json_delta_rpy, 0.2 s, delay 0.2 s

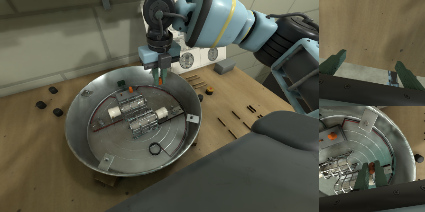R 508 -185 113, 0 0 -100, -3 -100 0, 14. L 342 412 149, 0 -1 -100, 0 -100 1, 110. Base. Head -26 52. Camera 193 -33 413, 56 -27 -78, -43 -90 0

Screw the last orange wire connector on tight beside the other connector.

{"right": {"position": {"x": 24.9, "y": 44.0, "z": -16.8}, "rotation": {"roll": -0.5, "pitch": 0.1, "yaw": 5.2}, "grip": 0.00}}
